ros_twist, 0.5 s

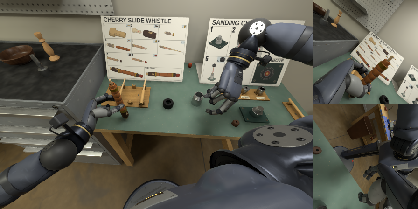R 280 -317 999, 30 40 -87, -89 44 -11, 46, tips 15 17 124, 24 77 125, 7 77 126, -10 40 66, -22 39 60. L 439 -38 978, 12 -96 -25, -99 -12 -1, 20, tips 14 -30 124, 24 -65 125, 6 -65 125, -10 -43 56, -22 -42 51. Base. Camera 117 -34 1336, 55 -28 -79, -45 -89 0

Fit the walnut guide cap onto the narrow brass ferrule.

right_twist: {linear: {x: -0.094, y: -0.170, z: -0.079}, angular: {x: -0.55, y: 0.36, z: 0.14}}
right_gripper: {position: 0.046}
right_thumb: {thumb_x: 0.000, thumb_y: 0.000, thumb_z: 0.000}
right_index: {index_x: 0.000, index_y: 0.000, index_z: 0.000}
right_middle: {middle_x: 0.000, middle_y: 0.000, middle_z: 0.000}
right_ring: {ring_x: 0.000, ring_y: 0.000, ring_z: 0.000}
right_little: {little_x: 0.000, little_y: 0.000, little_z: 0.000}
left_twist: {linear: {x: 0.000, y: 0.000, z: 0.000}, angular: {x: 0.00, y: 0.00, z: 0.00}}
left_gripper: {position: 0.005}
left_thumb: {thumb_x: 0.000, thumb_y: 0.000, thumb_z: 0.000}
left_index: {index_x: 0.000, index_y: 0.000, index_z: 0.000}
left_middle: {middle_x: 0.000, middle_y: 0.000, middle_z: 0.000}
left_ring: {ring_x: 0.000, ring_y: 0.000, ring_z: 0.000}
left_little: {little_x: 0.000, little_y: 0.000, little_z: 0.000}
cmd_vel: {linear: {x: 0.000, y: 0.000}, angular: {z: 0.000}}
